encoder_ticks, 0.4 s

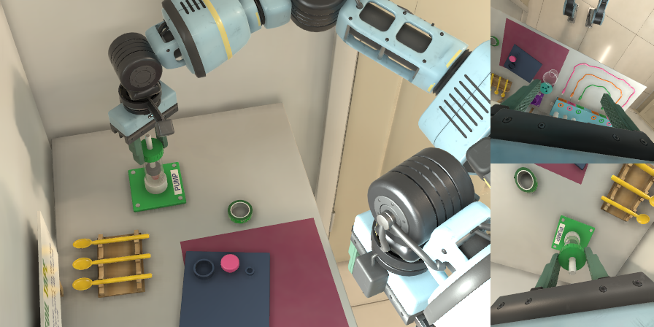R joints -29 121 44 68 112 -78 69, 550 -552 118, 0 1 -100, 94 35 0, 44. L joints 156 8 -87 81 124 -102 78, 432 -17 367, 0 0 -100, 0 100 0, 110. Torso joints 349. Base. Camera 724 257 1087, -25 -57 -78, -91 41 -1
1722,3421,2549,2821,3323,1155,2838,44,3827,2138,1058,2972,3459,888,2936,110,349,0,0,2048

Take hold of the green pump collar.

1744,3442,2490,2811,3362,1174,3386,35,3827,2137,1058,2971,3458,888,2935,110,349,0,0,2048
